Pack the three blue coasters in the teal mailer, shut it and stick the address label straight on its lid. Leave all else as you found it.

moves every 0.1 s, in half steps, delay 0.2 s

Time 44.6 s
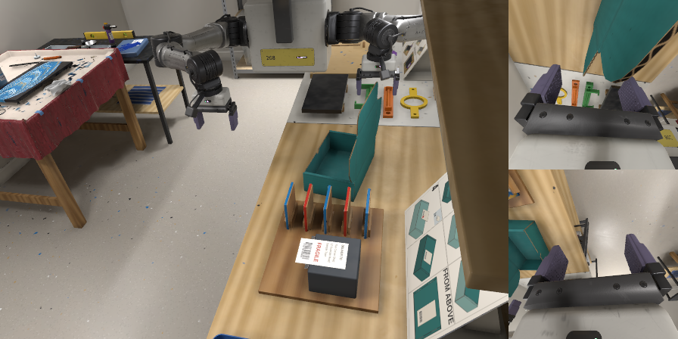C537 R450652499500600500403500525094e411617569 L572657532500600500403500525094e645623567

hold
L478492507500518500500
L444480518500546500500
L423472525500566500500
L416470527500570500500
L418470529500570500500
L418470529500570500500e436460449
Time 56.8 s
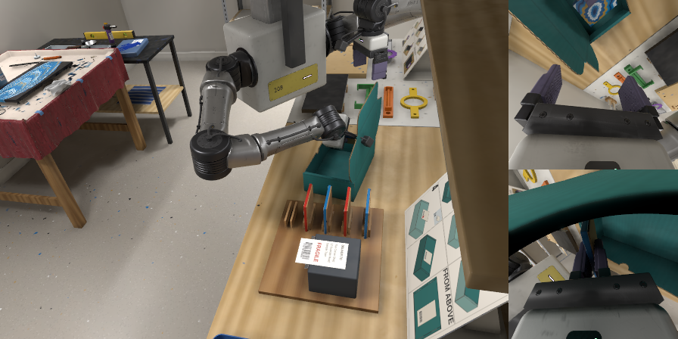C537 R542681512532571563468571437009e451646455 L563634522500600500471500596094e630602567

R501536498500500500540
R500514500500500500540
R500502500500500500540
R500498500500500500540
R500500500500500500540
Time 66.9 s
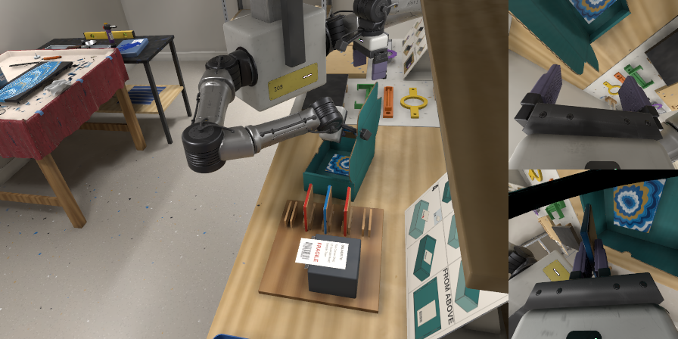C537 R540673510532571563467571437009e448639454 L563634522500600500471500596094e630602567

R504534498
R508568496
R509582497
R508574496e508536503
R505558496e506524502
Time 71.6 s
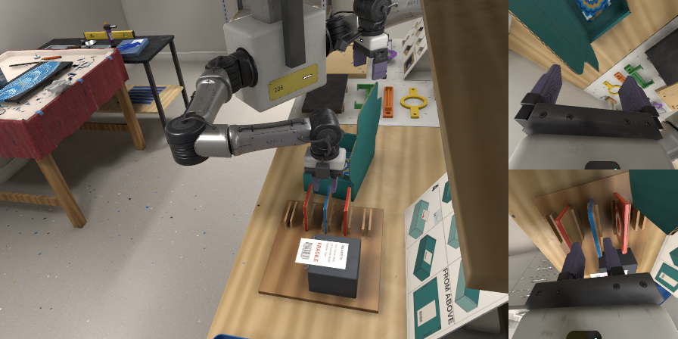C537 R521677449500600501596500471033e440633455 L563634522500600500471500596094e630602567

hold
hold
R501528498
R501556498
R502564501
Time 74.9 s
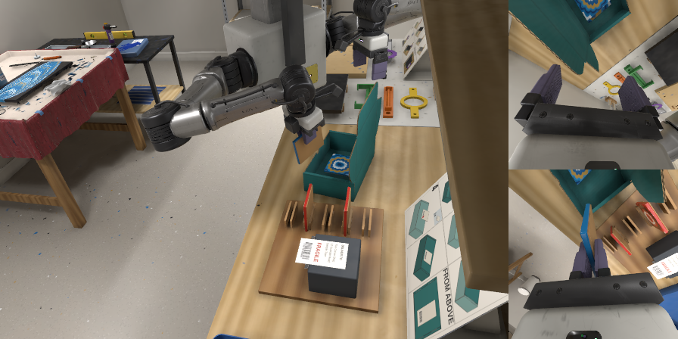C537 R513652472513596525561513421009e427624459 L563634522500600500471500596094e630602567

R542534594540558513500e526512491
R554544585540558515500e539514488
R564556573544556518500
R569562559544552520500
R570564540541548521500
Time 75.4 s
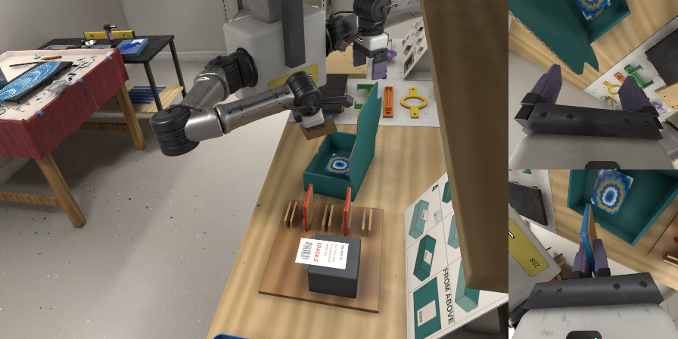C537 R524660499525584549504550413009e432626457 L563634522500600500471500596094e629602567

R564560524535542519500
R543542512524526511500
R519518504511510505500
hold
hold
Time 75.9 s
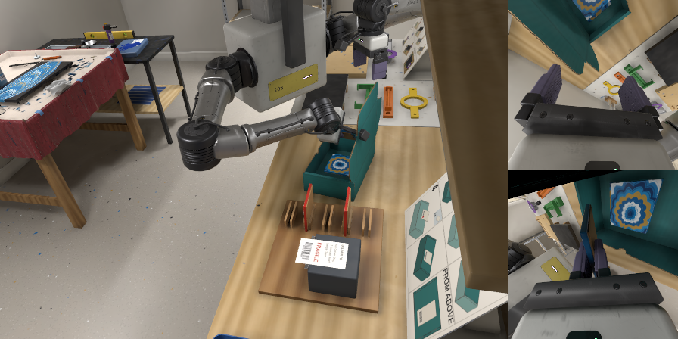C537 R538673507532571563468571437009e445637454 L563634523500600500471500596094e629602567

R500502500
hold
hold
hold
R506530499e507510500
R509562497e512528501
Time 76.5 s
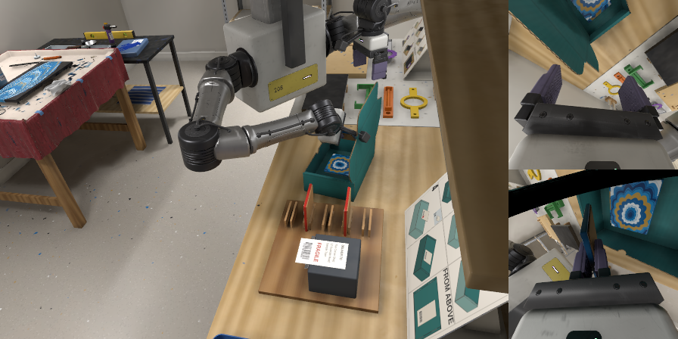C537 R539674507532571563468571437009e446637454 L563634522500600500471500596094e629602567

R511574495e507536500
R508566496e509530501
R505550496e506528502
R501536498500502500540e503520502
R500520500500502500540
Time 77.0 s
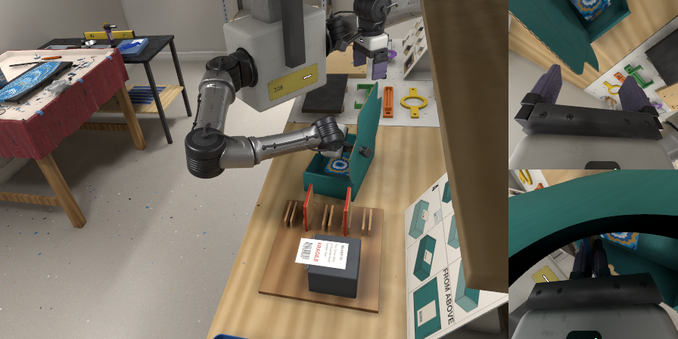C537 R541688506532570563468571437009e448644455 L563634523500600500471500596094e630602567

R500506500500500500540
R501498498498500499540
R501498498500500500540
R500500500500500500540
R500500500500500500540
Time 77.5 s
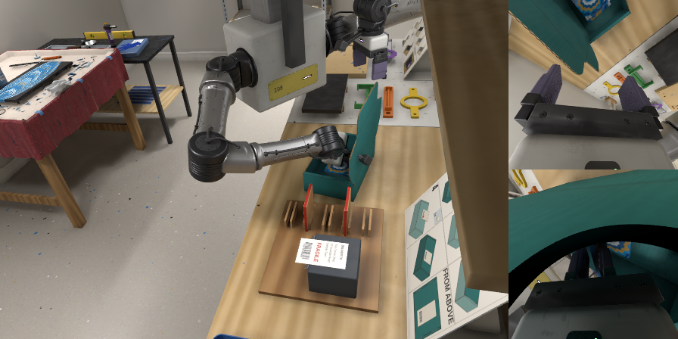C537 R541692506532571563468571437023e448646455 L563634522500600500471500596094e629602567

R500500500500500500540
R500500500500500500540
R500500500500500500538
hold
hold
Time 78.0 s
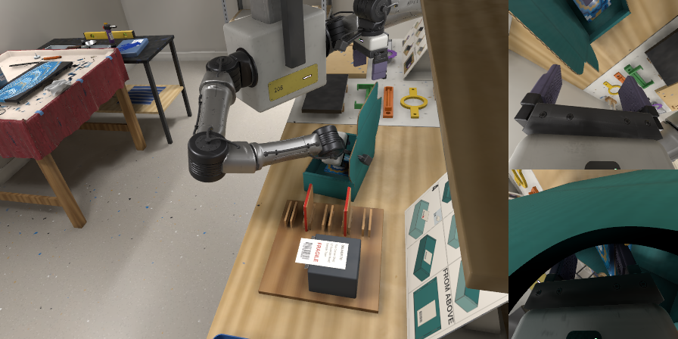C537 R541692506532571563468571437065e448646455 L563634522500600500471500596094e629602567

hold
hold
hold
hold
R494496491 L544512489500518500500
R491490482 L586528476500536500500
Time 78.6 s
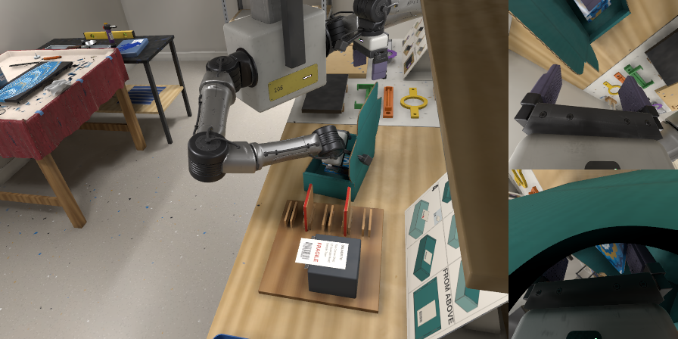C537 R541692506532571563468571437094e448646455 L563634522500600500471500596094e629602567

R490478479 L600550474500538500500
R491462484 L593566476500534500500
R492442490 L584580480500532500500
R490428490497500501500 L576586481500530500500
R472432476489496502500e473450501 L568592481498528499500e520558528
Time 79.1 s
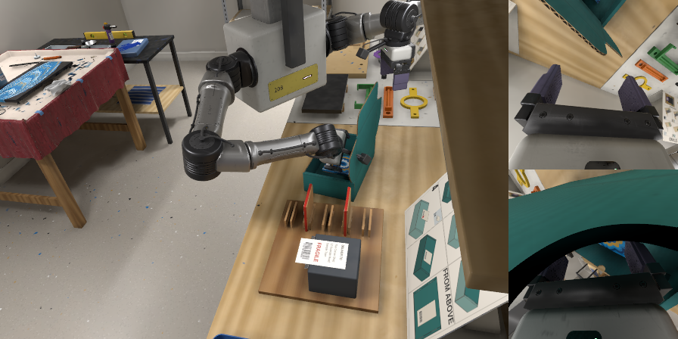C537 R539688502532571563468571437094e445644455 L581643517500600500496500600094e637615574

R450444459479492505500e458444505 L559590484498526499500e515550525
R432462439467490509500e447448510 L533558491500516500500e509528516
R421476424459488511500e439456514 L512522496
R415482418455484513500e440462517
R414482417454482515500e440462520 L500500500
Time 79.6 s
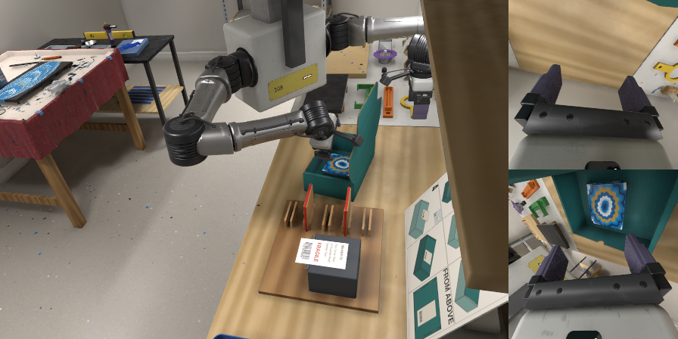C537 R529672494527580553468559426094e436632456 L597665513499600500519500598094e642628581

R414480417455484516500
R413480414456484518500
R413480414457482521500
R420480422460482519500
R449486451475490512500
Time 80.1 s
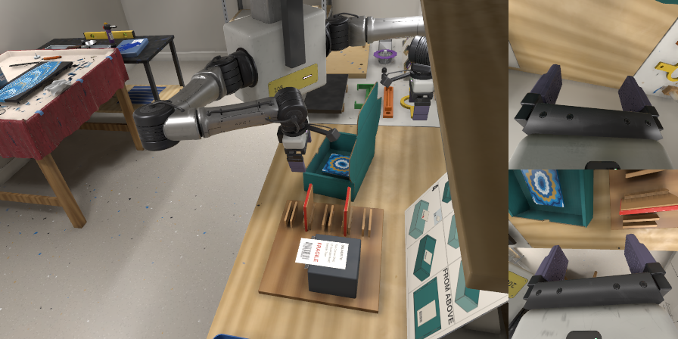C537 R506666472510598519476521405094e419624462 L598665513500600500519500598094e642628581

R481496482489496505500
hold
hold
hold
hold
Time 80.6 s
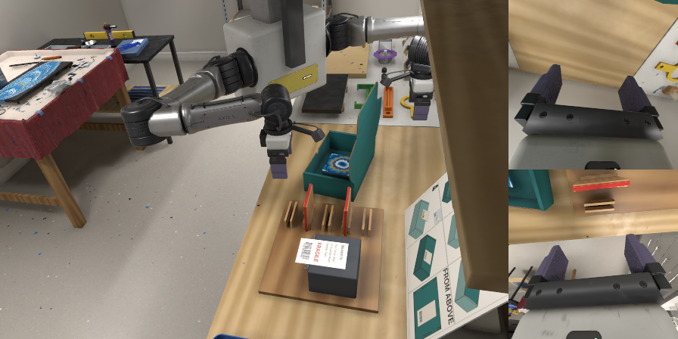C537 R495664461500600500483500401094e413623465 L598665513500600500519500598094e642628581

B501499503
B505494511
R501500498 B512487523
B518480536
B523473548
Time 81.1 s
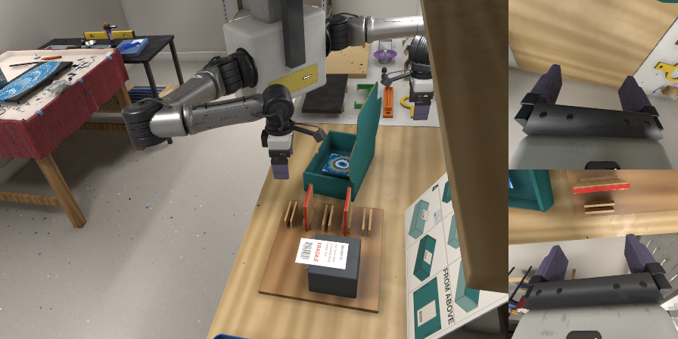C537 R496664460500600500484500401094e414623463 L598665514500600500518500598094e642628581

B527466557
B530460565
B531455571
B531450576
B529447578
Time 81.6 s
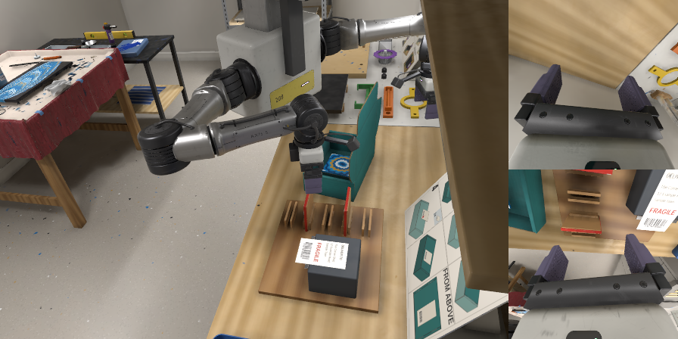C537 R514664442500600500503500400094e433623430 L605665514500600500499500600094e635628589

B525445578
B521446575
B517449571
B512453564
B509459556
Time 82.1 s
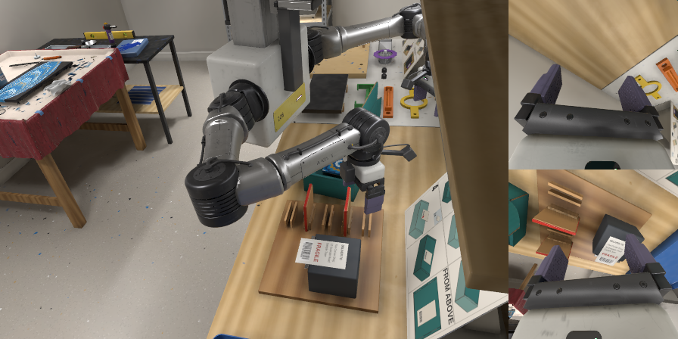C537 R540664422500600500531500405094e467623388 L607665516500600500471500596094e615628597

B506466546
B503474535
B501483523
B500493511
hold
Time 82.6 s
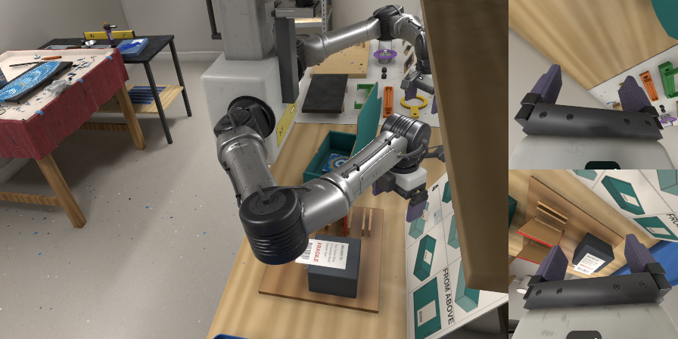C537 R556664414500600500549500413094e491623366 L604665520500600500453500588094e595628601

hold
hold
hold
hold
hold
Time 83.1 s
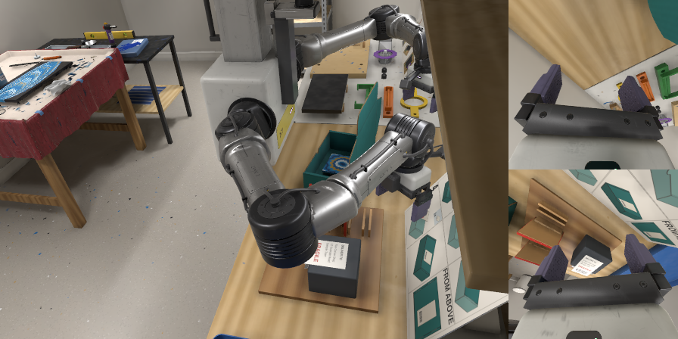C537 R558664415500600500550500414094e493623365 L603665521500600500451500587094e593628601

hold
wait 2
Re500496500 Le500498500
R500502500e500494500 Le500496500
Re500492500 L500502500e500494500
Re501492498 Le499492502
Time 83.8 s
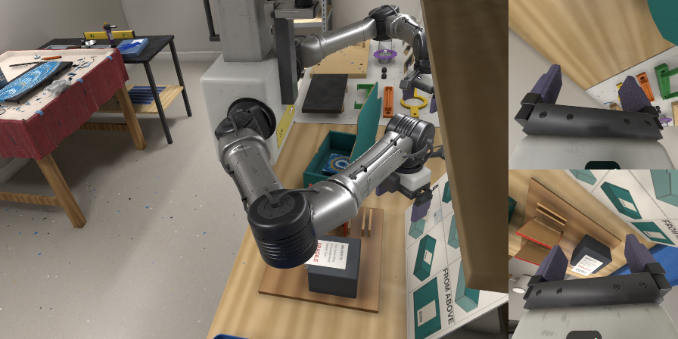C537 R558664415500600500550500414094e493622365 L603665521500600500451500587094e593628601

R500500500
Re500488500 Le502490501
Re500486500 Le502488501
Re501482498 Le499486502
Re501484498 Le499490502
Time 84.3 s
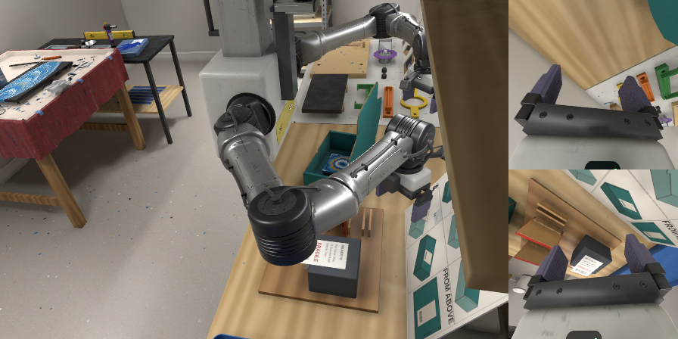C537 R558664415500600500550500414094e493620365 L603665521500600500451500587094e593626602

Re500482500 Le502486501
Re500482500 Le502484501
Re501480498 Le499484502
Re503478499 Le500484500
R500502500e503478499 L500502500e500482500
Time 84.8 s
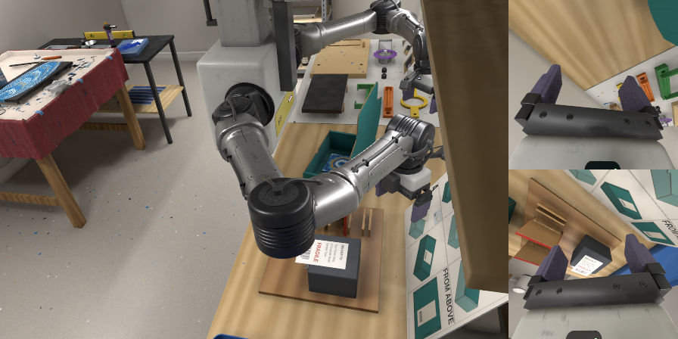C537 R558664415500600500550500414094e493615364 L603665521500600500451500587094e593622602

Re503478499 Le500482500
Re503476499 Le500480500
Re503474499 Le500480500
Re503476499 Le500480500
Re503480499 Le498484499
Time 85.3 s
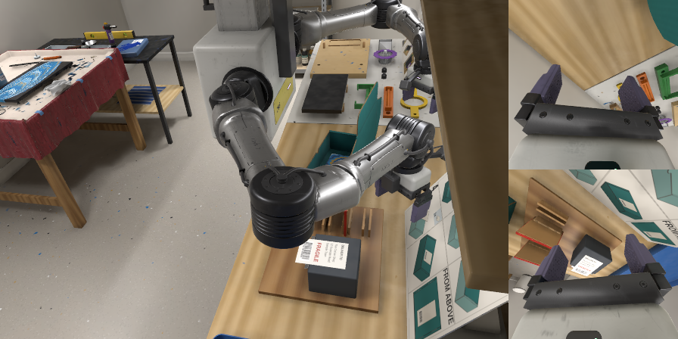C537 R558664415500600500550500414094e494609364 L603665521500600500451500587094e593618602

Re504478501 Le498480499
Re504472501 Le498476499
Re506470502 Le499476497
Re504476501 Le499482497
Re503482502 Le498486499
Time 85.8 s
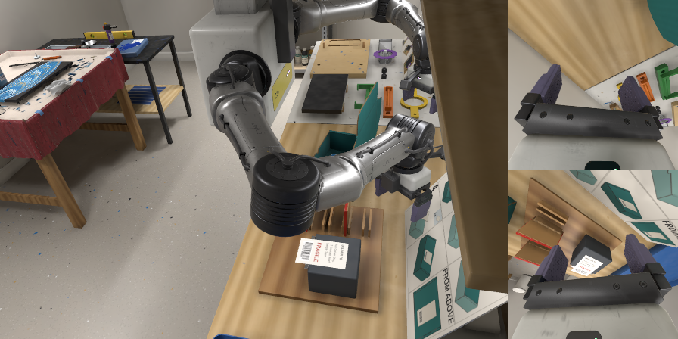C537 R558664415500600500550500414094e495603364 L603665521500600500451500587094e593612602

Re504480501 Le498482499
Re506478502 Le498480499
Re506478502 Le498482496
Re506476502 Le498480496
Re508476503 Le498480496
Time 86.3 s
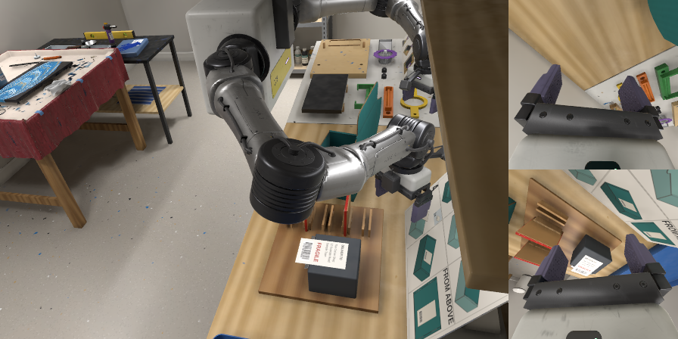C537 R558664415500600500550500414094e496597365 L603665521500600500451500587094e593607601

Re508478503 Le498480496
Re505478503 Le498480496
Re507476505 Le498478496
Re507476505 Le496478495
Re508474506 Le497478493
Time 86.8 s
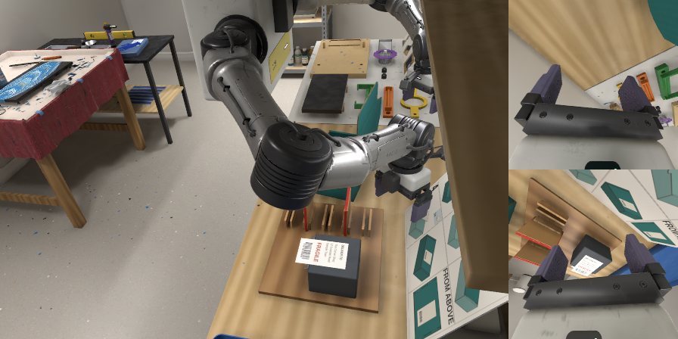C537 R558664415500600500550500414094e498591366 L603665521500600500451500587094e592602600

Re508474506 Le497476493
Re508474506 Le497476493
Re508476506 Le497478493
Re508476506 Le497480493
R500498500e508478506 Le497480493
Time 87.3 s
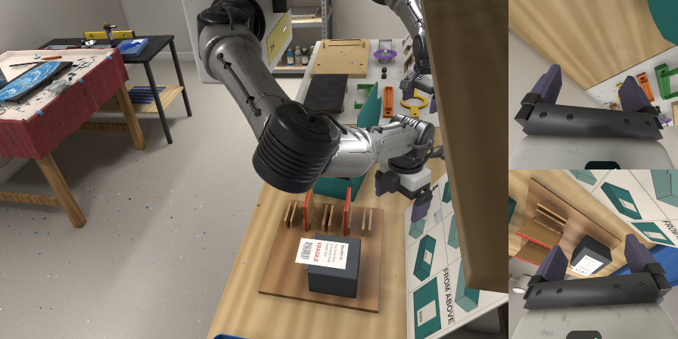C537 R558664415500600500550500414094e500584367 L603665521500600500451500587094e591596598

Re508480506 Le497480493
Re505482506 Le496482492
Re507480507 Le496480492
Re509478508 Le496480492
Re509478508 Le496480492
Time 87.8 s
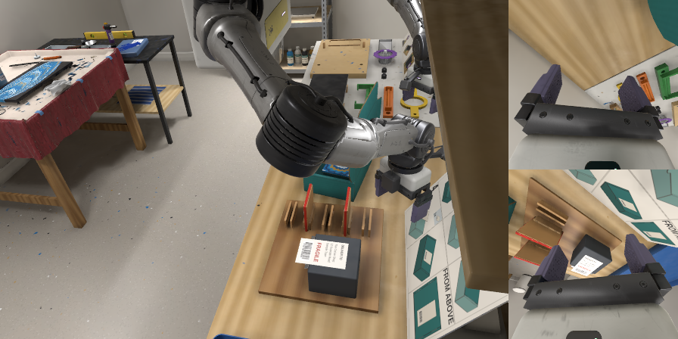C537 R558664415500600500550500414094e503578369 L603665521500600500451500587094e590590596

Re509478508 L500498500e496480492
Re509482508 Le496482492
Re505484506 Le496484492
Re504486505 Le497486493
Re504488505 Le496488495
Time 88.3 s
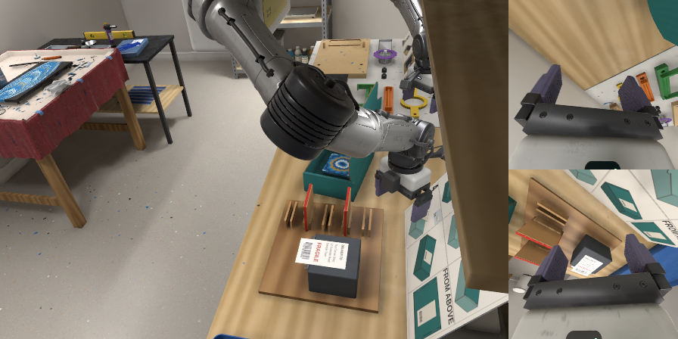C537 R558664415500600500550500414094e505573371 L603665521500600500451500587094e589585594

R500498500e504490505 Le498490496
Re504490505 Le498490496
hold
Re502492504 Le498492496
L500498500
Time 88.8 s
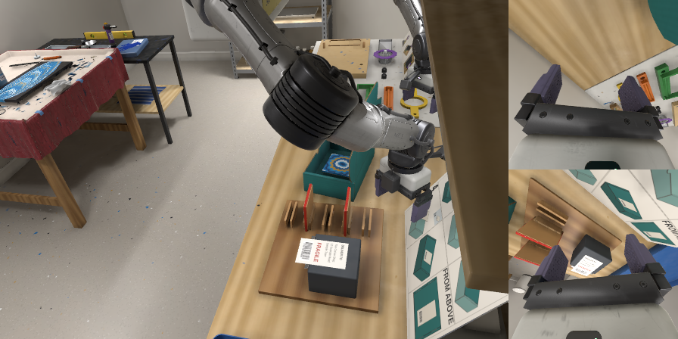C537 R558664415500600500550500414094e507570372 L603665521500600500451500587094e588582592

hold
R499500502e502496501 Le498496499
hold
hold
hold
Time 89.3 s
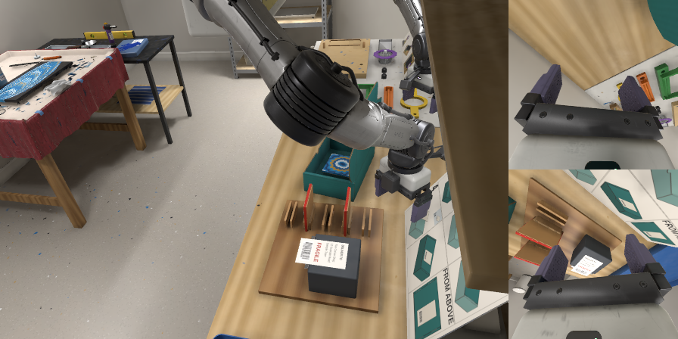C537 R557664415500600500550500414094e507569373 L603665521500600500451500587094e588581592

hold
hold
hold
R481470535505484496460 L470464519495478504460
R459444574509468494460 L441434537487458508460
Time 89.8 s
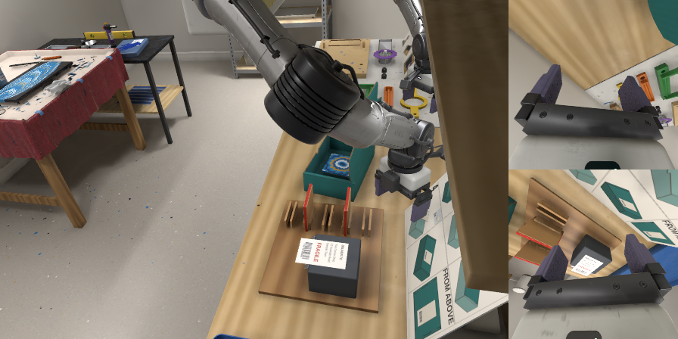C537 R558664415500600500550500414094e507568373 L603665521500600500451500587094e588581592

R448446598512462493460 L420438554485450512460
R447460602513462492460 L411460556485448514500
R444476604511462491460 L411494553487446515500
R442492606511462491461e520524516 L424518545487450515460
R446512597510462490500e525536524 L453520526492468512460
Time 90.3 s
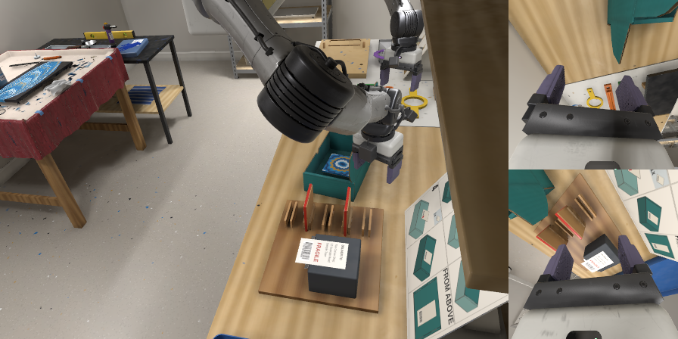C537 R547653436505599509573503432070e505566371 L586653532494599487421503562080e581577611

R455524583510466490500e521544526
R473520550507478493500e512530518 L500500500
hold
R500500500
hold
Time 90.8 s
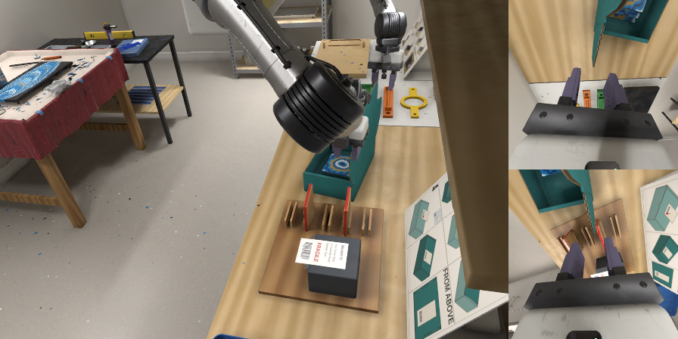C537 R536656456509598519589500455036e510575377 L578656537490598482411500545036e574579620

hold
R504526505 L496528495
R508554510 L494554491
R507564512 L492564490e502530475
R505556511 L495556489
R504532505 L497534493
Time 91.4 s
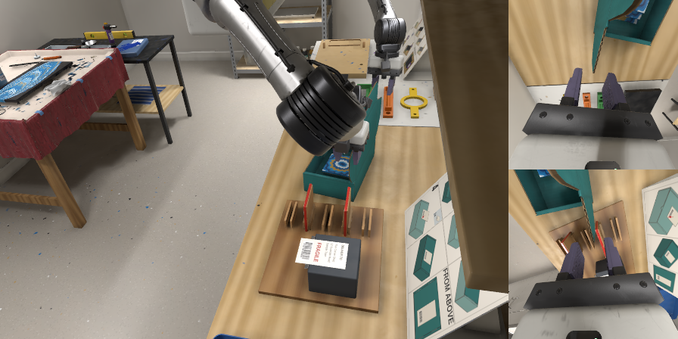C537 R537662457509598519589500454036e511579379 L577662536490598482411500546035e574582618

hold
hold
R500500500500500500465 L502498501500500500465
hold
hold
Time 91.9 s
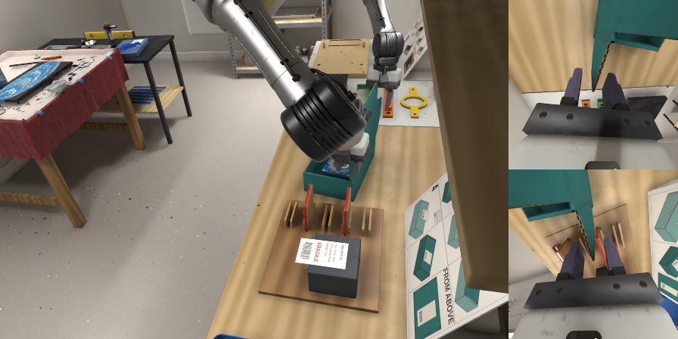C537 R538669458509598519589500454036e512583382 L576669534490598482411500546035e574586615

hold
hold
hold
hold
hold
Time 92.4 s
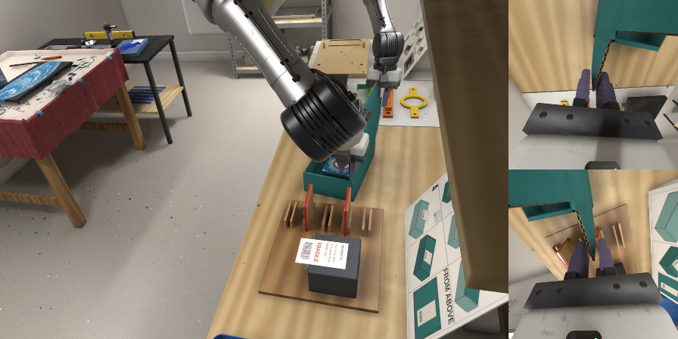C537 R537669458509598519589500454015e512583382 L576669535490598482411500546010e574585615

hold
hold
R490500508500522500500 L488500504500476500500
R481500514500544500500 L477500506500454500500
R475500519500554500500 L468500507500446500500
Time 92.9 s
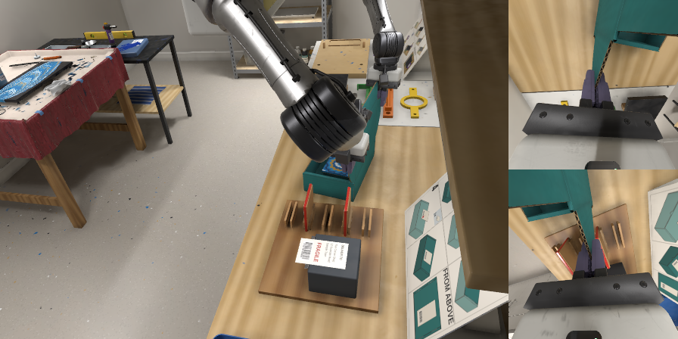C537 R537669458510598518588500453003e512583382 L576669535491598481410500544002e574585615

R478500521500554500500e472538512 L471500504500446500500
R481500524500554500500 L470500501500446500500
R485500526500554500500 L470500499500446500500
R486500527502554501500 L472500495500446500500
R488500528502556501500 L471500493500446500500
